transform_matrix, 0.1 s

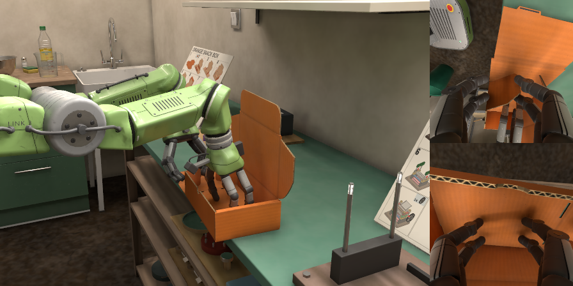R 585 -39 22, 21 3 -98, -10 99 1, 65, tips 19 -38 147, 18 43 147, -18 39 147, -18 -38 146. L 536 108 41, 5 -47 -88, 100 9 1, 43, tips 18 29 146, 18 -30 147, -18 -30 146, -18 30 147. Base. Camera 206 -845 470, 37 87 -32, 92 -39 -1
right matrix: -0.974 -0.100 0.206 0.585 -0.095 0.995 0.031 -0.039 -0.208 0.011 -0.978 0.022; gripper: 0.065; thumb: 0.019 -0.038 0.147; index: 0.018 0.043 0.147; middle: -0.018 0.039 0.147; ring: -0.018 -0.038 0.146
left matrix: -0.074 0.996 0.047 0.536 0.880 0.087 -0.467 0.108 -0.469 0.007 -0.883 0.041; gripper: 0.043; thumb: 0.018 0.029 0.146; index: 0.018 -0.030 0.147; middle: -0.018 -0.030 0.146; ring: -0.018 0.030 0.147
base: 0.000 0.000 0.000

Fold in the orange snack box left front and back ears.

right matrix: -0.973 -0.100 0.207 0.585 -0.096 0.995 0.029 -0.040 -0.209 0.008 -0.978 0.019; gripper: 0.050; thumb: 0.019 -0.034 0.147; index: 0.018 0.041 0.147; middle: -0.018 0.032 0.146; ring: -0.018 -0.032 0.146
left matrix: -0.078 0.996 0.048 0.536 0.879 0.092 -0.467 0.107 -0.469 0.006 -0.883 0.040; ring: -0.018 0.030 0.146
